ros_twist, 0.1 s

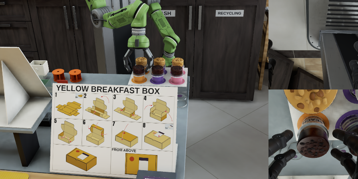R 410 -222 902, 17 -18 -97, 69 72 -1, 63, tips 19 -40 146, 18 39 147, -18 38 146, -18 -40 146. L 76 189 598, -25 0 -97, 0 -100 0, 126, tips 18 74 147, 18 -74 147, -18 -74 147, -18 74 147. Base. Camera 1596 -1004 1604, -73 47 -50, 56 83 -5

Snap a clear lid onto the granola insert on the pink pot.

right_twist: {linear: {x: 0.001, y: 0.000, z: 0.074}, angular: {x: 0.00, y: 0.00, z: 0.00}}
right_gripper: {position: 0.070}
right_thumb: {thumb_x: 0.000, thumb_y: -0.019, thumb_z: -0.001}
right_index: {index_x: 0.000, index_y: 0.023, index_z: 0.000}
right_middle: {middle_x: 0.000, middle_y: 0.020, middle_z: 0.005}
right_ring: {ring_x: 0.000, ring_y: -0.017, ring_z: 0.005}
left_twist: {linear: {x: 0.000, y: 0.000, z: 0.000}, angular: {x: 0.00, y: 0.00, z: 0.00}}
left_gripper: {position: 0.126}
left_thumb: {thumb_x: 0.000, thumb_y: 0.000, thumb_z: 0.000}
left_index: {index_x: 0.000, index_y: 0.000, index_z: 0.000}
left_middle: {middle_x: 0.000, middle_y: 0.000, middle_z: 0.000}
left_ring: {ring_x: 0.000, ring_y: 0.000, ring_z: 0.000}
cmd_vel: {linear: {x: 0.000, y: 0.000}, angular: {z: 0.00}}
